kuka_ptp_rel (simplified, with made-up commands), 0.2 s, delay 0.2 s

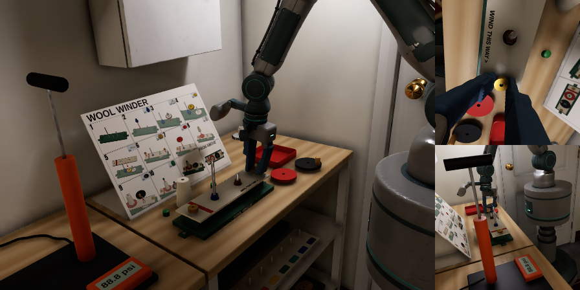R joints -18 30 123 -8 20 116, 484 136 63, 13 -1 -99, 99 -2 13, 23. Torso joints 150. Base. Camera -130 870 517, 66 -65 -37, -71 -70 -6

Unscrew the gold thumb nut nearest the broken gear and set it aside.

PTP_REL {A1 1.01, A2 0.14, A3 -0.31, A4 7.93, A5 1.23, A6 -29.44}
GRIP(8.9)
